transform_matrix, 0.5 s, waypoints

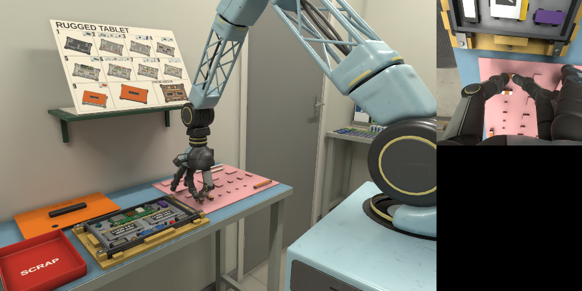R 681 -74 40, 0 0 -100, 100 -5 0, 5, tips 0 -12 176, 30 109 169, 0 17 178, -30 109 168. Base. Camera -9 570 461, 66 -71 -25, -73 -68 0
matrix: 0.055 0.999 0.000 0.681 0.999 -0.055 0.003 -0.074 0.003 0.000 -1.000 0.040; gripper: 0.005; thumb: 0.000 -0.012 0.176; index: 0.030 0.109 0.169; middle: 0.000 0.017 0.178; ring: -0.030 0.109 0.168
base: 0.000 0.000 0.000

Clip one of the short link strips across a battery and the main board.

matrix: 0.054 0.999 -0.002 0.684 0.999 -0.054 0.003 -0.058 0.003 -0.002 -1.000 0.071; gripper: 0.000; thumb: 0.000 -0.005 0.172; index: 0.030 0.098 0.175; middle: 0.000 0.005 0.174; ring: -0.030 0.095 0.177
